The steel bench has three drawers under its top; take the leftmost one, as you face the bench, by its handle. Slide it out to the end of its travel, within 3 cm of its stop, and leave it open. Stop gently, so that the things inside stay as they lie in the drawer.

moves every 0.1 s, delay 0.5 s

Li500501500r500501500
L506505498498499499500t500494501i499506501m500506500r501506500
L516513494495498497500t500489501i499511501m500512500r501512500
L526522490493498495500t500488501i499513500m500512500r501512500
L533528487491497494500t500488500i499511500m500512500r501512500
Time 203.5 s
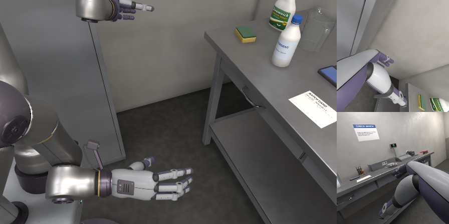C548 R501646337565549558576466445106t516488636i528615637m505616638r482616634 L477605471582533547557466425106t517512636i528385637m506384638r482384634

L537532485489497494500t500489500i499510500m500512500r501512500
L538532485488497493500t500489500i499512500m500512500r501512500
L538532485488497493500t500489500i499511500m500512500r501512500
L536533484489497493500t500490500i499510500m500512500r501512500
L536533484489497493500t500491500i499512500m500512500r501512500
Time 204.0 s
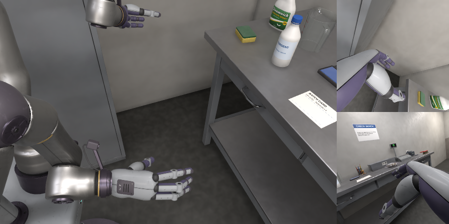C548 R501646337565549558576466445106t516488636i528615637m505616638r482616634 L486612467582533546557457430087t517500637i527398638m505396638r483396634

L536533484489497493500t500491500i499512500m500512500r501512500
L536533484488497493500t500491500i499506500m500505500r500505500
L536534484488497493500t500490500i499506500m500505500r500505500
L536534485489497493500t500496499i500505499m500503499
L536533485489497493500t501484496i499513497m500508498
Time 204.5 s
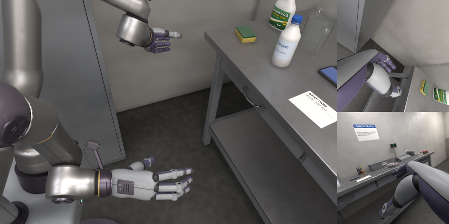C548 R501646337565549558576466445106t516488636i528615637m506616638r482616634 L507630459584532545553435446053t517484637i526414638m506415638r485415634

L536533485488497493500t500498500i500502500m500501500
L537533485489497494500t501489498i500505499m500502500
L537533486489497494500t499506502i501494501m500498501
L537533486489497493500
L537532487489497493500
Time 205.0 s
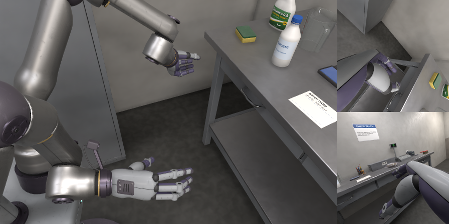C548 R501646337565549558576466445106t516488636i528615637m505616638r482616634 L527648450585530544546419465029t517472637i524427638m506425638r486425634

L539532487489497493500
L538531489489497493500
L539531490489498493500
L534527492491498494500
L526520494493498496500
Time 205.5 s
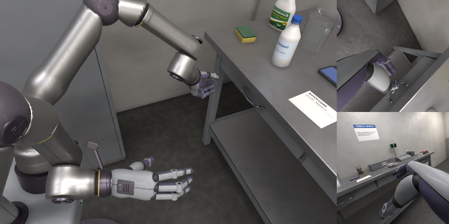C548 R501646337565549558576466445106t516488636i528615637m506616638r482616634 L548666442586528543537408487026t516469637i524427638m505427638r486426634

L516511496496499497500
L506504499
hold
hold
L502501501
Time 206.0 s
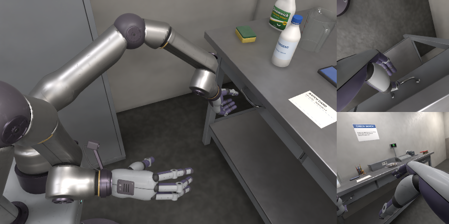C548 R501646337565549558576466445106t516488636i528615637m505616638r482616634 L568683437586526543526404507028t516471637i524426638m506427638r486426634

L512503506
L522506512
L527507515
L528507514t500497500i500501500m500502500r500503500
L523506511500501500500t500495499m500501500
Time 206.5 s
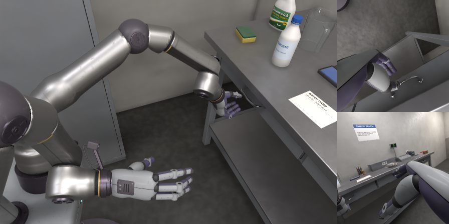C548 R501646337565549558576466445106t516488636i528615637m506616638r482616634 L571684436587526543524403509028t516471637i524426638m505427638r486426634

L516504508t501487497i500505499m500503499
L508502504t500499500i500502500m500501500
L502501501500500499500t501495499i500502500m500502500
Lt500506502i500499501m500500501
Lt500497500i500501500m500501500r500505500
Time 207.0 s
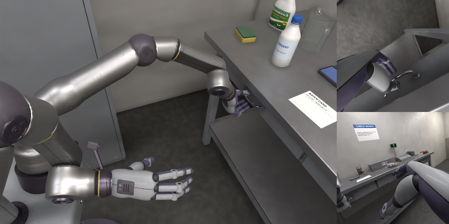C548 R501646337565549558576466445106t516488636i528615637m506616638r482616634 L584688443586526543525404509026t516470637i524427638m505428638r486427634

Lt501485495i499509497m500505498
Lt500497500i500504500m500505500
Lt500500501r500505500
Lt499509503i500499502m500503501r500505500
Li500503501m500504500r500505500
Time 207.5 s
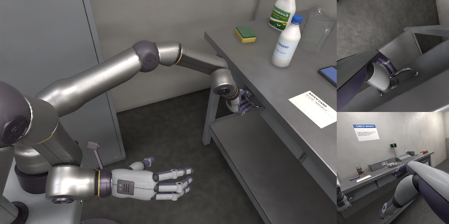C548 R502646337565549558576466445106t516488636i528615637m505616638r482616634 L586688444587526543524403509019t517465636i524429638m506429638r486429634

Li500504500m500505500r500505500
Li499506500m500505500r500505500
Li499506500m500505500r500505500
Li500505500m500505500r500503500
Lt501491498i500504498m500501499
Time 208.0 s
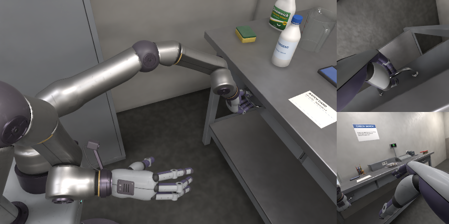C548 R501646337565549558576466445106t516488636i528615637m505616638r482616634 L586688444587526543524403509011t516462637i524434638m506435638r487437634

Lt502476492i499511495m500505497
Lt500494500i500502500m500501500
L498500499500500501500t500503501i500497501m500499501
L496500498t502489496i500506497m500501499r500502500
L495500498499500501500t504473487i499514492m500506496
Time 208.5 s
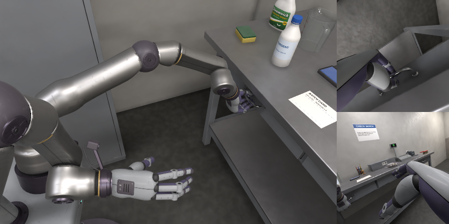C548 R501646337565549558576466445106t516488636i528615637m506616638r482616634 L586688444587526543524403509006t516465637i523442638m505443638r488443634

L493500497499500502500t505465482i498520490m500509495r500502500
L489500496499500503500t504468483r501507496
L485501495499500503500t504468483r501508496
L481501493499500504500i498520490m500507496
L477500491498500506500r500506497
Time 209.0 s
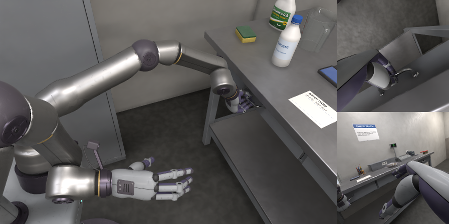C548 R502646337565549558576466445106t516488636i528615637m506616638r482616634 L586688444587526542525404509000t517457636i523444637m505445636r488444634

L471500489497500507500
L464499487497500508500
L456499484496500509500
L451499482496500508500
L448499481497500507500
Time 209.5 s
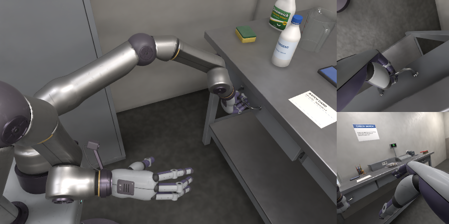C548 R502646337564549558576466445106t516488636i528615637m506616638r482616634 L579688441585532542530405511000t517454635i523444637m505447635r488446633

L447499481498500505500
L447499481499500503500
L447499481499500502500
L448499481t505470484i498521489
L447499481
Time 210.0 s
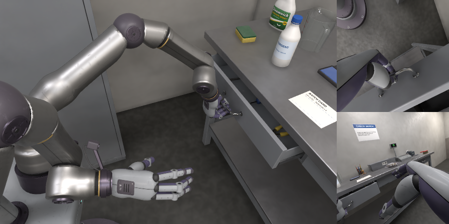C548 R502646337564549559576466445106t516488636i528615637m506616638r482616634 L558689433580546540543411516000t517454634i523444637m506447635r488446633

L447499481499499502500
L448498481499499503500
L451498482499500504500
L454498484498500505500
L460498486498500505500
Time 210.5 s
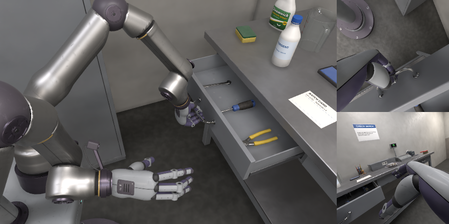C548 R502646337564549559576466445106t516488636i528615637m506616638r482616634 L530689422578549539546413517000t516454634i523444637m505447635r488446633

L466498488498499505500t504471486i498522489
L473498491498499505500
L479498493498500505500
L484499495499500504500
L486499496499500503500i498524488m500508496r501507497
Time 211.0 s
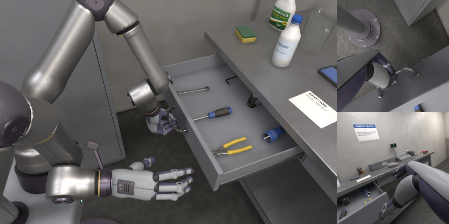C548 R502646337564549558576466445106t516488636i528615637m506616638r482616634 L503689412575554538551416519000t517453634i523444637m506447635r488446633

L488498497499500503500
L490498498499500503500
L495499499
Lt505469485m500508496
hold
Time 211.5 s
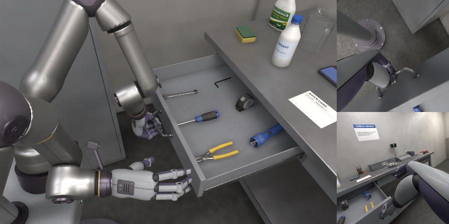C548 R502646337564549558576466445106t516488636i528615637m505616638r482616634 L491689407570561537557421522000t516453635i523443637m505447635r488446633

hold
L498498500t502483493i499512495m500504498r500503498
L499498501t500500499i500501500m500500499r500501500
L499498501t500501500i500499500m500499500r500499500
Lt500502500i500499500m500498500r500499500
Lt500502500i500499499m500498500r500498499
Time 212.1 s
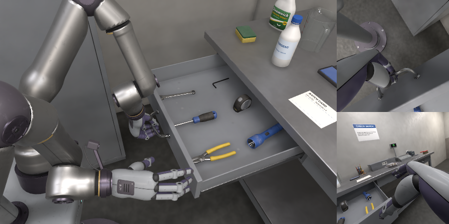C548 R502646337564549558576466445106t516488636i528615637m505616638r482616634 L489689406569563536559423522000t516454635i523444637m506448636r488447633

Lt500502500i500499499m500498499r500498499
Lt500510500i501491499m500487501r499490499
L500499500t500514501i502483500m500478501r498476501
L495495497t500511501i501486500m500483501r498483500
L490490494i501494500m500493500r499492500
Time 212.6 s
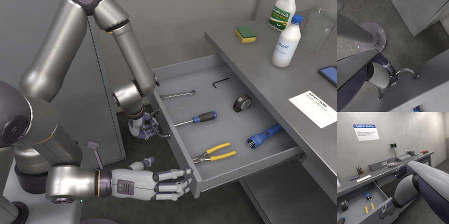C548 R501646337564549558576466445106t516488636i528615637m506616638r482616634 L489689407568563536560423522000t516456636i523441638m506445637r488444634

L487485493r500501499
L485482492t500503500i500499500m500499500r500499500
L484479491t500509500i501493500m500493500r499493500
L484478491t500514500i501487500m500487500r499488500
L484477491t500517500i502484500m500484500r499486500
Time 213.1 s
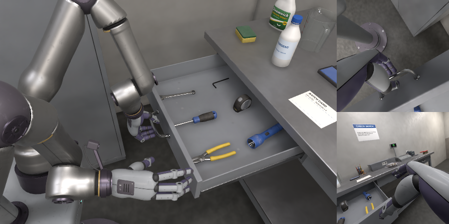C548 R501646337565549558576466445106t516488636i528615637m506616638r482616634 L487687406569563536560423522028t516469636i525425638m505425637r486423634

L487479493t500514500i501486500m500486500r499487500
L492488496
L498497499
hold
hold
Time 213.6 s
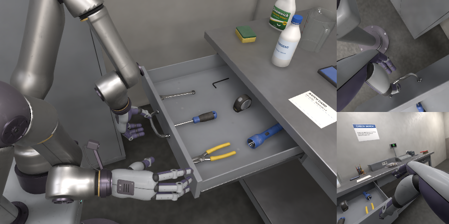C548 R502646337564549559576466445106t516488636i528615637m505616638r482616634 L478676401569563536559423522048t516480637i525416638m505416637r485416634

hold
hold
hold
hold
hold
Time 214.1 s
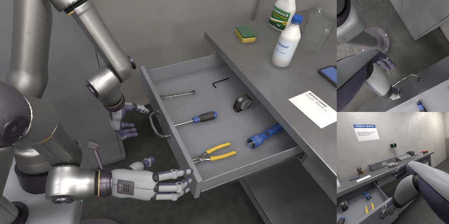C548 R501646337565549558576466445106t516488636i528615637m505616638r482616634 L476672400569563536560423522070t516492637i526405638m506405637r484405634

hold
hold
hold
hold
hold
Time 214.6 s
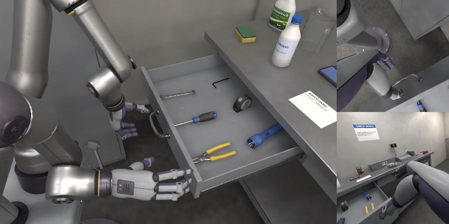C548 R501646337565549558576466445106t516488636i528615637m505616638r482616634 L476672400569563536560423522070t516492637i526405638m506405637r484405634

done
